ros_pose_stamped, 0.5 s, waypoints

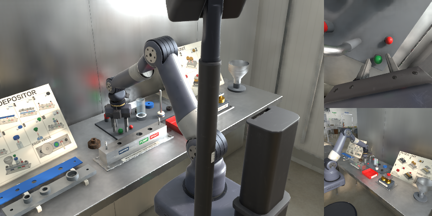R 545 33 932, 0 0 -100, -71 -70 0, 44. Base. Camera -495 692 1647, 67 -59 -45, -67 -74 -2
pose: {position: {x: 0.5452, y: 0.0333, z: 0.9324}, orientation: {x: 0.922, y: -0.387, z: -0.002, w: 0.002}}
gripper: {position: 0.0445}
base: {forward: 0.0000, left: 0.0000, turn_left: 0.000}

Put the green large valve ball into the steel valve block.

pose: {position: {x: 0.5454, y: 0.0333, z: 0.9326}, orientation: {x: 0.922, y: -0.387, z: -0.002, w: 0.002}}
gripper: {position: 0.0145}
base: {forward: 0.0001, left: 0.0000, turn_left: -0.001}
